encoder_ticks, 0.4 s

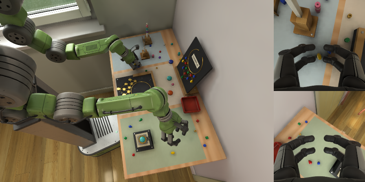R joints 19 -37 85 49 129 86 -66, 477 -442 115, 24 -52 -82, -91 -42 0, 22, tips 18 -19 131, 18 19 130, -18 19 130, -18 -19 130. L joints -18 -24 39 80 149 84 -98, 495 94 7, 44 -2 -90, -5 -100 0, 19, tips 18 17 131, 18 -18 131, -18 -17 130, -18 17 130. Torso joints 758. Base. Camera 314 -494 804, 11 44 -89, 91 -40 -8
2260,1626,3011,2604,3516,3028,1295,22,18,-19,131,18,19,130,-18,19,130,-18,-19,130,1845,1780,2494,2962,3741,3006,928,19,18,17,131,18,-18,131,-18,-17,130,-18,17,130,758,0,0,2048

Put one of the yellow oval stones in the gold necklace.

2261,1624,3012,2605,3517,3028,1294,22,18,-19,131,18,19,131,-18,19,131,-18,-19,131,1845,1776,2496,2966,3739,3009,927,5,18,11,131,18,-9,131,-18,-10,130,-18,10,130,758,0,0,2048
